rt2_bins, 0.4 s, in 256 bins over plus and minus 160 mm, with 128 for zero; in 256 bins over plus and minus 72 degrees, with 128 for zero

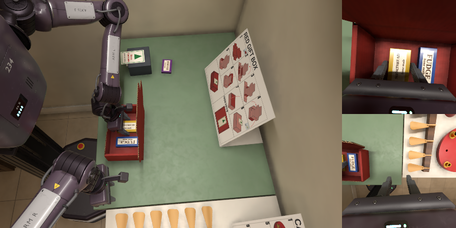R 368 -190 202, 13 -1 -99, 28 -96 5, 40. L 334 125 19, 32 5 -95, 12 -99 -1, 62. Base. Camera 582 -316 1055, -5 45 -89, 99 10 0

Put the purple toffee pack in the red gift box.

0 128 128 128 128 128 128 163 124 147 214 129 130 123 86 128 128 128
